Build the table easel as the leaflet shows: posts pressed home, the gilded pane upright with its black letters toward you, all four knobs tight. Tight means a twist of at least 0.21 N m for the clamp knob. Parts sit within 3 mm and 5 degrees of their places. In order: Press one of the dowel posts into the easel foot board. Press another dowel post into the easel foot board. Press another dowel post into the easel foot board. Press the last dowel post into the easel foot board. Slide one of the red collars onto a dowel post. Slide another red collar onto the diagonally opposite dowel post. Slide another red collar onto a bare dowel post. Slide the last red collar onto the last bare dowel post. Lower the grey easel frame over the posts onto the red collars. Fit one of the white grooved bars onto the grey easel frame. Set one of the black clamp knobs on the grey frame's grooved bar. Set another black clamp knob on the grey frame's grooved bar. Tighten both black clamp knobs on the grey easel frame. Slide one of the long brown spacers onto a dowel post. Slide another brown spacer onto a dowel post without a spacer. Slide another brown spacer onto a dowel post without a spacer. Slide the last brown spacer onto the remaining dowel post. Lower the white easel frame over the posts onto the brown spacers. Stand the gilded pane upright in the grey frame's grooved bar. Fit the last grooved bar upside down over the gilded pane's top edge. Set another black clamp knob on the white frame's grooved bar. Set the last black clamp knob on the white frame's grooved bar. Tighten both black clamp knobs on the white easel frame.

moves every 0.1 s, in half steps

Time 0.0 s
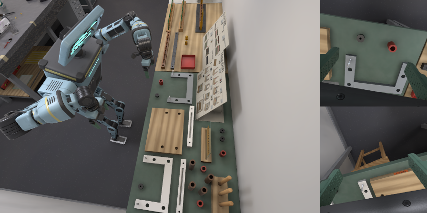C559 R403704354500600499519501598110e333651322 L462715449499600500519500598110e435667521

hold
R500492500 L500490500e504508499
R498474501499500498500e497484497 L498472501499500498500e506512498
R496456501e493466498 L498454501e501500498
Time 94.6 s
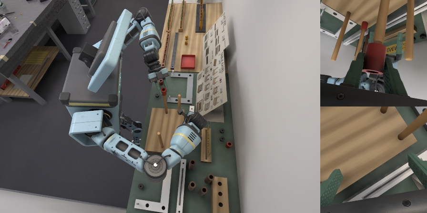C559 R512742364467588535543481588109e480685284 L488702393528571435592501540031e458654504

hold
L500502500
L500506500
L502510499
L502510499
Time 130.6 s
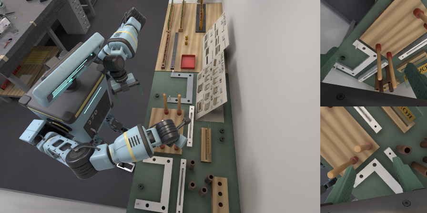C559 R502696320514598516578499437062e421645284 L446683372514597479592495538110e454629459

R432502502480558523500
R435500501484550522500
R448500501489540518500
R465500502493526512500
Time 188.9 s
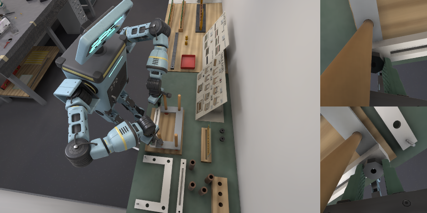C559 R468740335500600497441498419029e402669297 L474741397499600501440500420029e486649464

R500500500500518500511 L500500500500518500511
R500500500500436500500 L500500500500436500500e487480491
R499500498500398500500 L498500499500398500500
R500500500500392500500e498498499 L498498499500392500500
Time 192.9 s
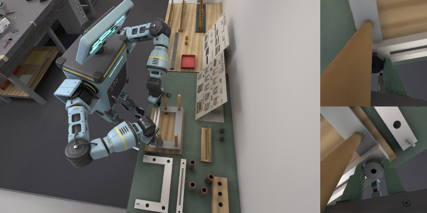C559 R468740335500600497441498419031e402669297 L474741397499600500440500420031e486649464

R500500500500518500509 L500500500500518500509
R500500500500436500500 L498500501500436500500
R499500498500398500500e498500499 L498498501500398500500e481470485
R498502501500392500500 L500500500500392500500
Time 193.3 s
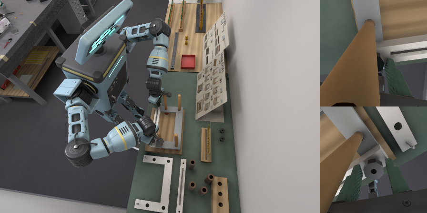C559 R468740335500600497454498411040e402670297 L474741397499600500453500412040e485647463

R500500500500392500500 L500500500500392500500
R502498499500392500500e498500499 L500500500500392500500
R500500500500392500500 L500500500500392500500
R500500500500400500460 L502500499500400500460
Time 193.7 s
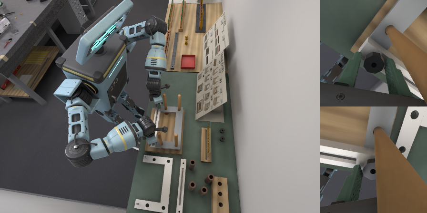C559 R468740335500600497533497406040e402670297 L474741397500600500532500405040e480641460

R500500500500438500500e500498500 L500500500500438500500
R500500500500478500500 L500500500500478500500
hold
hold
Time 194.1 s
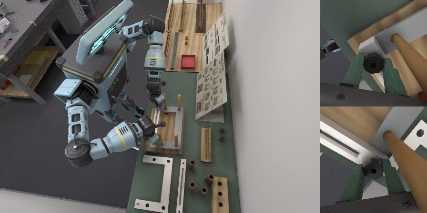C559 R468740335501600497566498425031e402670297 L474741397500600500565500424031e478639458

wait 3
R500502500
hold
hold
R500502500500546500500 L500500500500544500500
R500502500500590500500 L500500500500590500500
R500502500500606500500e500496500 L500500500501608502500
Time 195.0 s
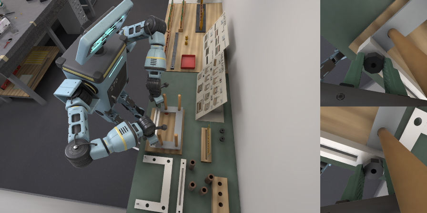C559 R468740335501600497538497408031e402670297 L474741397500600500537500407031e480641460

R500502500500608500500 L500500500500608500500e522524516
R500502500500610500500 L500500500500608500500
R500502500500610500500 L500498500500608500500
R500502500500608500500 L500498500500608500500
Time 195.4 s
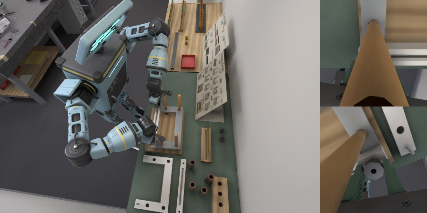C559 R468740335500600497458498409031e402669297 L474741397499600500457500410031e485648463

R500502500500592500514 L500500500500592500515
R499502498500518500509e500496500 L500500500500518500509
R499500498500436500500 L498500501500436500500
R500498500500398500500 L498498501500398500500e481472487
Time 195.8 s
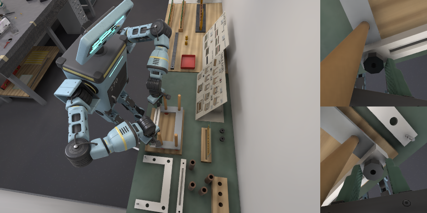C559 R468740335500600497445498416040e402670297 L474741397499600501444500417040e486649464

R500500500500392500500 L500498500500392500500
R500500500500392500500 L502500499500392500500
R500502500500392500500e498500501 L500502500500392500500e478468482
R500500500500392500500 L500500500500392500500
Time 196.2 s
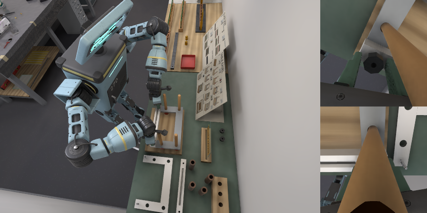C559 R468741335500600497523497403040e402670297 L474741397499600501522501403040e481643461

R500498500500398500460 L500500500500400500460
R500500500500436500500 L500500500500438500500
L500500500500478500500
R500500500 L500500500
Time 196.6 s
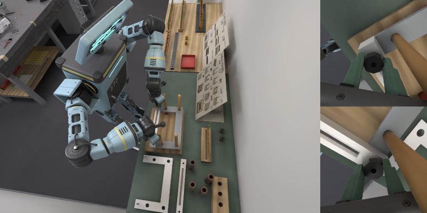C559 R468740335500600497566498425030e402671297 L474741397499600500565501424031e478639458

R500500500500508500500 L500500500500508500500
R500500500500546500500e500494500 L500500500500546500500
R500500500500586500500 L500500500500586500500
R500500500500604500500 L500500500500604500500
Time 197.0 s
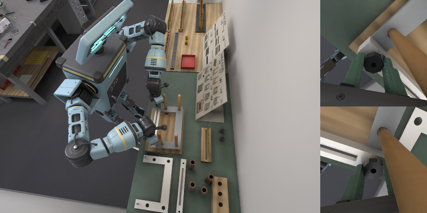C559 R468740335500600497538497408030e402670297 L474741397499600501537501407030e480642460

R500500500500608500500e500498500 L500500500500608500500
R500500500500608500500 L500500500500608500500
R500500500500608500500e501494502 L500500500500608500500
R500500500500608500500 L500500500500608500500
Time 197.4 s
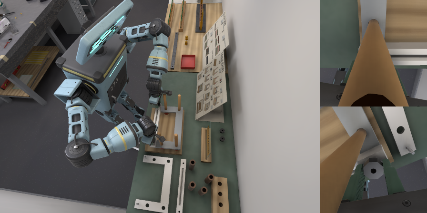C559 R468740335500600497459498409030e402670297 L474741397499600501457500410030e485648463

R500500500499594498514 L500500500500594500514
R500500500499518498510 L501500502500518500510
R500500500500436500500e500498500 L500498500500436500500e487478491
R500500500500398500500 L500500500500398500500
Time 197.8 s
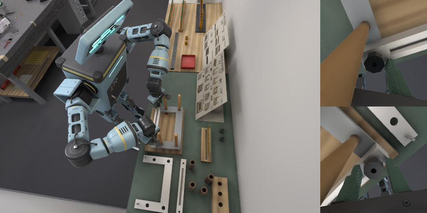C559 R468740335500600497445498416040e402670297 L474741397499600501444500417040e486649464

R500500500500392500500 L498500501500392500500
R500500500500392500500e500500500 L498500501500392500500
R500500500500392500500 L500500500500392500500
R500500500500392500500 L500500500500392500500
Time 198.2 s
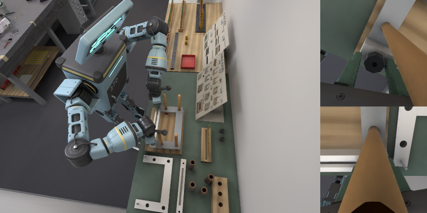C559 R468740335501600497524497403040e402670297 L474741397499600500522501402040e482643461

R500500500500400500460e500500500 L500500500500398500460
R500500500500436500500 L500500500500438500500
L502500499500478500500
hold
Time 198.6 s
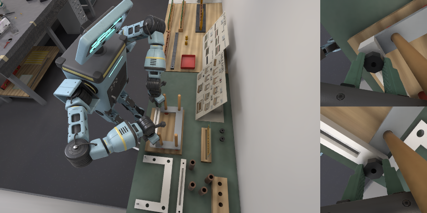C559 R468740335501600498567498425029e402670297 L474741397499600500566501424029e478639459

R500500500500508500500 L500500500500508500500
R500500500500546500500 L500500500500546500500
R500500500500586500500 L500500500500588500500
R500500500500604500500e502496501 L500500500500606500500
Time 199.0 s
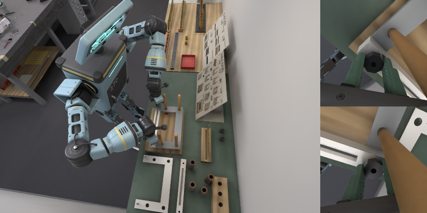C559 R468740335501600497538497408029e402670297 L474741397500600500536501407029e481642460

R500500500500608500500 L500500500500608500500e520526513
R500500500500608500500 L500500500500608500500
R500500500500608500500 L500500500500608500500
R499500498500610500500 L500500500500608500500
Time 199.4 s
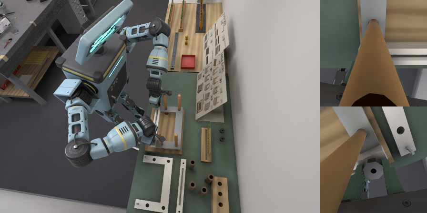C559 R468740335500600497459498409029e402670297 L474741397500600501457500410029e485648464

R500500500500594500515e500496500 L500500500500592500515
R500500500500518500511 L500500500500516500511
R500500500500436500500 L498500501500436500500e489482493
R500500500500398500500 L500498500500400500500
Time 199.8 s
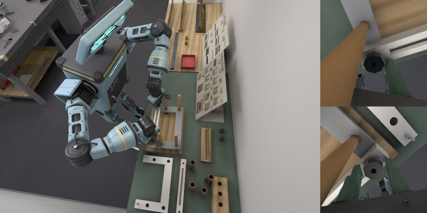C559 R468740335500600497445498417040e402670297 L474741397500600501444500417040e486649464

R500500500500392500500e498502499 L500500500500392500500
R500500500500392500500 L500500500500392500500
R500500500500392500500e500498500 L500500500500392500500e474468483
R500502500501392502500 L500500500500392500500
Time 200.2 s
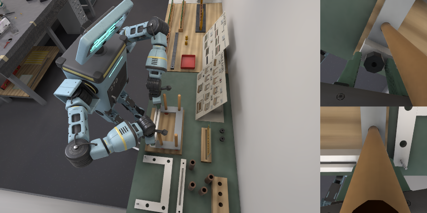C559 R468740335501600497513497401040e402670297 L474741397500600500512501401040e482643461

R500500500500398500460 L500500500500398500460
R500500500500436500500 L500500500500436500500
hold
hold
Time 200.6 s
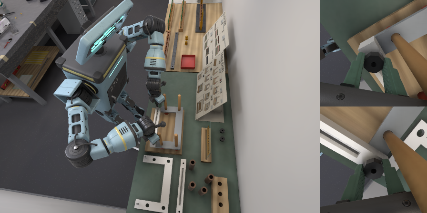C559 R468740335500600497566498425030e402671297 L474741397500600500566500424030e478639459

R500500500500508500500 L500500500500508500500
R500500500500546500500e501494502 L500500500501546502500
R500500500500586500500 L500500500501586502500
R500500500500604500500 L500500500500604500500
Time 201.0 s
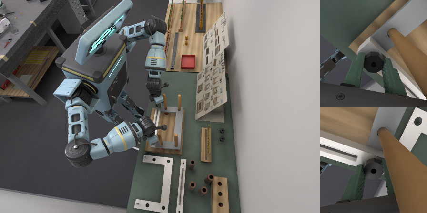C559 R468740335500600497538497407030e402670297 L474741397499600501537501407030e481642460

R500500500500608500500e500496500 L500500500500608500500
R500500500500608500500 L498500501500608500500
R500500500500608500500 L500500500500608500500
R500500500500608500500e500496500 L500500500500608500500
